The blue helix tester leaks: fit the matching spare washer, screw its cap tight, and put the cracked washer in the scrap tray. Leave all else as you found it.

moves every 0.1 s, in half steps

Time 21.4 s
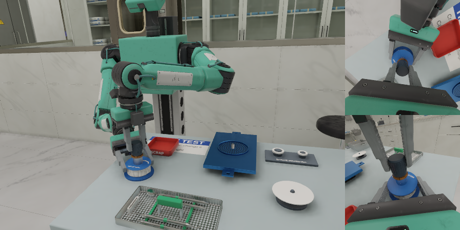C520 R469595417539537416409500458077e412601545 L472580418501600499585500553032e541542478

L499498502499386497500e489504500
L501498503500386500500
L501498503500386500500
L501498503500386500500
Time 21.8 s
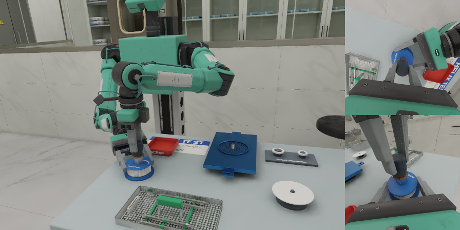C520 R469595418539537416410500457077e412601545 L472580418501600499509501600032e540544478

L499498502501394498500e487504499
L499498502501432498500
L499498502500474500500
hold
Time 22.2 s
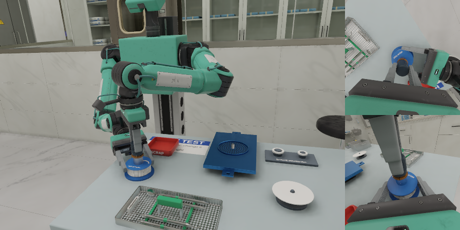C520 R469595418540538416410500457077e412601545 L472580417502600499460501592032e540545478

hold
L498498504500514500510
L498498504500536500500
L499498502500568500500
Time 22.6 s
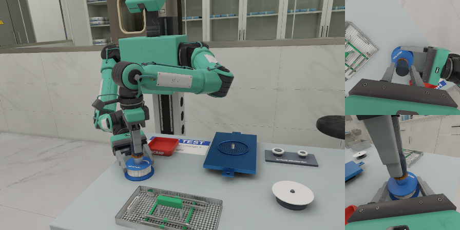C520 R469595418540537416410500457077e412601545 L472580418501600499470501596042e540545478

L499496502500594500500
L498496504500608500500
L498498504500612500500e500488500
L498498504500614500500
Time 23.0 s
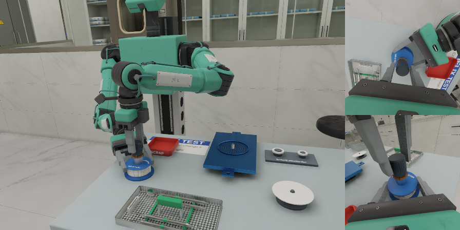C520 R469595418540537416410500457077e412601545 L472580418502600499542500591042e540543478

L499498502500614500500
L499498502500612500500
L499496502502612501500e496488498
L498496504502612501500
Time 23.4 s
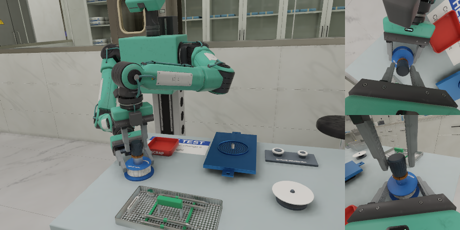C520 R469595417539537416410500457077e412601545 L472580418502600499595499532042e541541478

L499496502500612500500
L498498504500612500500
L498498504500612500500e496490498
L499498502500612500500
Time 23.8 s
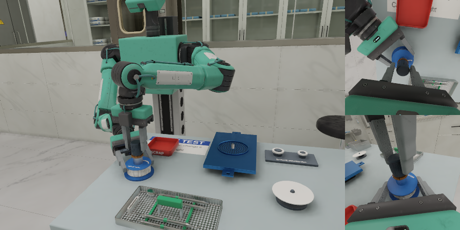C520 R469595418539537416410500457077e412601545 L472580418502600499589498454042e541539478

L499496502500612500500
L498498504500612500500
L498498504500612500500e494490498
L499498502500612500500
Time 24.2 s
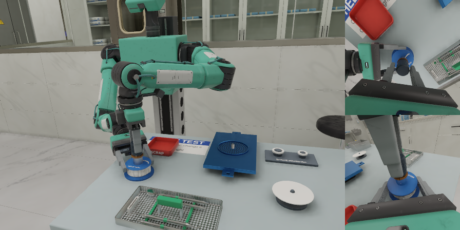C520 R469595418539537416410500457077e412601545 L472580418502600499528498404042e542538477

L499496502500612500500
L498498504500612500500
L498498504500612500500
L498498504500614500500e493492497
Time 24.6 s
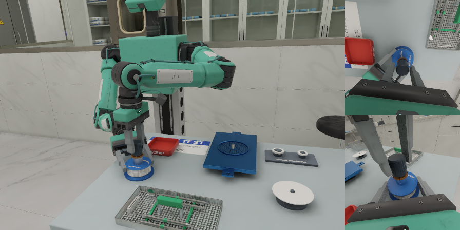C520 R469595418539537416410500457077e412601545 L472580418502600498450499414042e542537477

L499496502500614500500
L499496502500612500500
L498498504502612501500
L498498504500612500500e496496500
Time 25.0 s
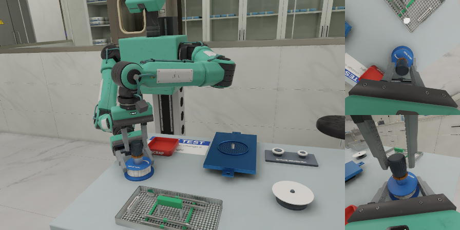C520 R469595418539537416410500457077e412601545 L472580417502600499405501468042e542536477

Re501496498 L499498502500610500500
L501498503500612500500e493492497
L498500504500604500500
L499494502500566500500
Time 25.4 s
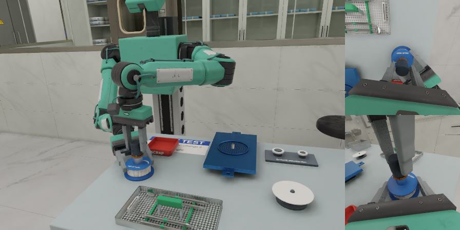C520 R469595418539537416410500457077e412601545 L472580418502600499415502553042e542535477

L499498502500526500500
hold
L498496504500500500500
L498496504500498500486
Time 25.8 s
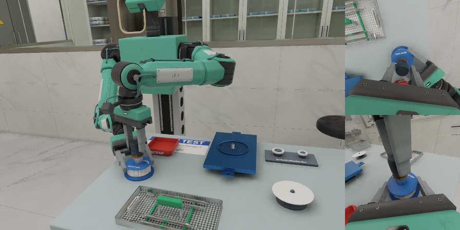C520 R469595418539537416410500457077e412601545 L473580418502600499422502563042e542535477

L498496504500484500500
L499498502500464500500
L498498504498432499500
L498498504498402499500e496504500
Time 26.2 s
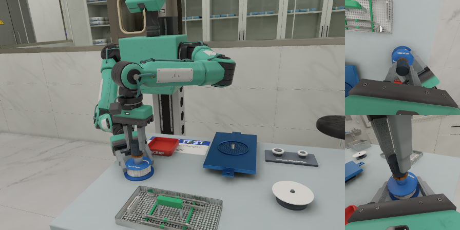C520 R469595418540537416410500457077e412601545 L473579417502600498405502532032e542535477

L498498504498388499495
L498498504500384500500
L498498504500384500500e492504499
L498498504498384499500
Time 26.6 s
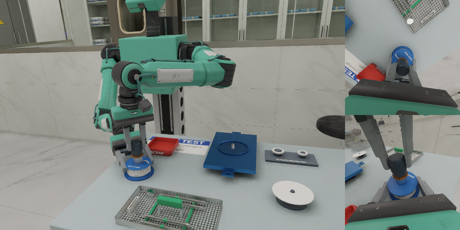C520 R469595418540537416410500457077e412601545 L473579417501600499413501451032e542536477

L498498504498384499500
L498498504500386500500e492506499
L499498502500384500500
L498498504501384498500
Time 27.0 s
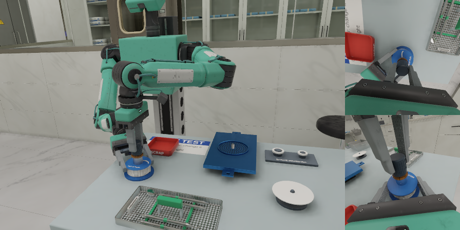C520 R469595418540537416410500457077e412601545 L473579418501600499467499405032e542537477

L498498504501384498500e491506501
L498498504499384497500
L499498502498384499500
L499498502500384500500e490504498
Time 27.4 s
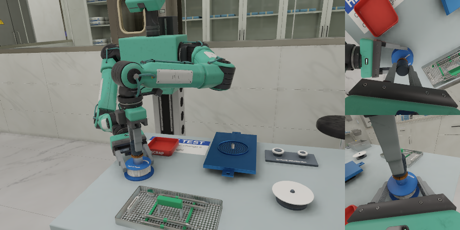C520 R469595418539537416410500457077e412601545 L473579418502600499557498418032e542538478

L499498502500384500500
L499498502498386499500
L499498502498384499500
L499498502498384499500e492504499
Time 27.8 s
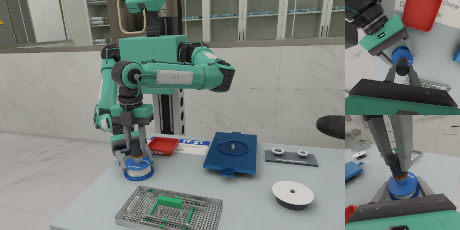C520 R469595418539537416409500457077e412601545 L472579418502600499599498487032e541540478

L499498502498384499500
L499498502498384499500
L499498502498384499500
L499498502498384499500e493508501
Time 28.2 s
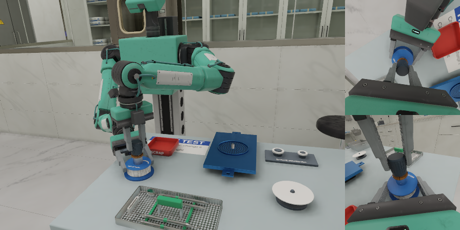C520 R469595418539537416409500458077e412601545 L472579418501600499576500565032e541542478

L499498502500384500500
L499498502500384500500
L499498502499384497500e489506500
L499500502499394497500
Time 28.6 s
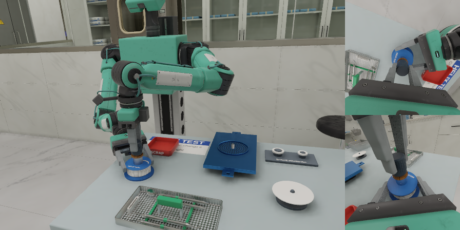C520 R469595418539538416410500457077e412601545 L472579417502600499504501600032e540543478

L499500502500432500500
L499500502500472500500
hold
hold
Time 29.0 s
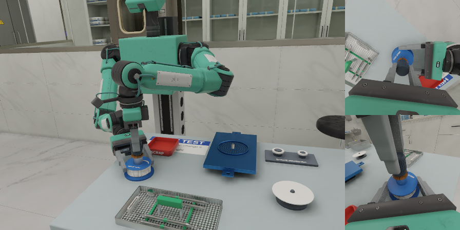C520 R469595417539538416410500457077e412601545 L472579417502600499482502598032e540544478

L498500504500516500510
L498500504500536500500
L498498504500568500500
L499496502500592500500
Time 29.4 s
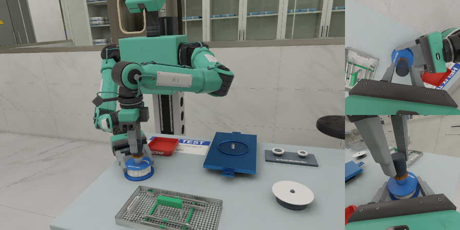C520 R469595418539537416410500457077e412601545 L472579418502600499517501599042e540544478

L499496502500604500500e498488499
L499496502500608500500
L499496502500608500500
L498498504502608501500e494490498
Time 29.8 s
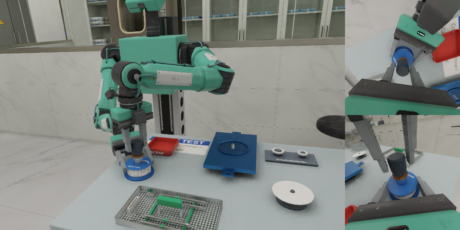C520 R469595418539537416410500457077e412601545 L472579417502600498575500566042e541542478

L498498504500608500500
L501496503500606500500
L499496502500608500500
L499498502500608500500e494490498
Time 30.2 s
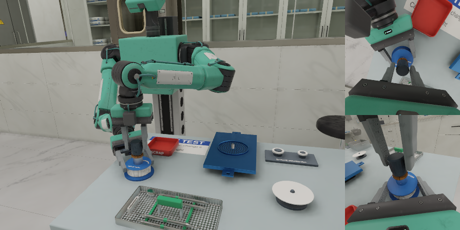C520 R469595418539537416410500457077e412601545 L472579417501600499599498485042e541540478

L498498504500608500500
L498496504500608500500
L498498504501608498500
L498498504501608498500e494492500
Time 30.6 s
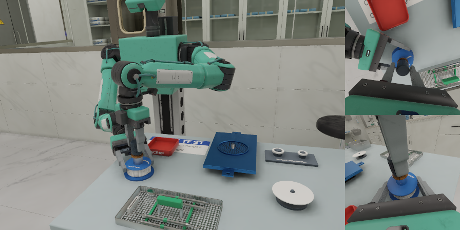C520 R469595418539537416410500457077e412601545 L472579418502600499567498426042e541539477

L499498502500608500500
L499496502502608501500
L499498502502606501500
L498498504500606500500e494490498
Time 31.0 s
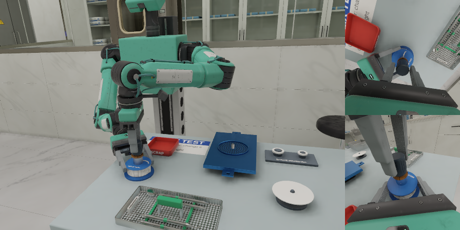C520 R469595418539537416410500457077e412601545 L472579417502600499487499401042e541538477

L498498504500608500500
L499496502500608500500
L499498502500608500500
L499498502500608500500
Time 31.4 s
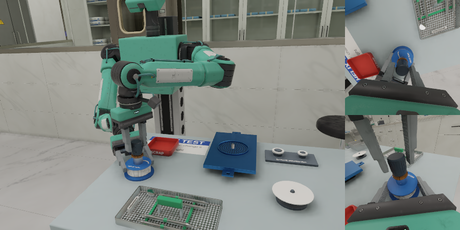C520 R469595418539537416410500457077e412601545 L472579417502600499421501439042e542536477

L498498504500608500500e494492498
L498498504500608500500
L498496504502606501500
L499496502502600501500
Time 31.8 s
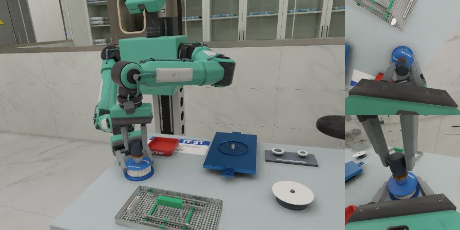C520 R469595418539537416410500457077e412602545 L472579418502600499400502502042e542535477

L499498502500564500500
L499498502500526500500
hold
hold
